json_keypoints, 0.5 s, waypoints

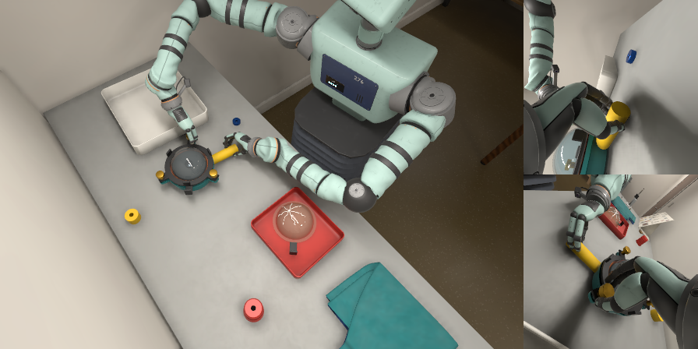R 490 -326 86, 0 1 -100, 27 96 0, 30, tips 13 18 105, 18 60 106, 3 60 106. L 411 -215 23, 36 -40 -84, 20 92 -35, 25, tips 12 -20 104, 16 -58 105, 0 -59 105. Base. Camera 816 268 979, -37 -31 -88, -66 75 1
{"right": {"points": [490.5, -326.9, 205.5, 483.6, -350.1, 85.4, 497.1, -302.5, 85.7], "thumb": [12.7, 17.9, 104.7], "index": [17.8, 60.2, 105.5], "middle": [3.0, 60.0, 105.7]}, "left": {"points": [367.6, -166.9, 124.0, 415.7, -193.7, 15.0, 406.6, -235.4, 30.7], "thumb": [11.6, -20.1, 104.1], "index": [16.2, -57.8, 104.9], "middle": [-0.3, -58.5, 105.4]}, "base": [0.0, 0.0, 0.000]}

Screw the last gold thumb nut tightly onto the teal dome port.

{"right": {"points": [490.5, -327.2, 205.7, 486.8, -339.9, 85.8, 493.8, -315.1, 85.7], "thumb": [12.8, 24.1, 103.8], "index": [17.9, 53.3, 104.9], "middle": [3.9, 54.0, 105.1]}, "left": {"points": [368.3, -167.0, 123.6, 414.6, -199.9, 16.8, 409.1, -227.9, 27.4], "thumb": [24.2, -72.1, 65.0], "index": [18.6, -19.7, 82.9], "middle": [3.9, -35.3, 94.3]}}
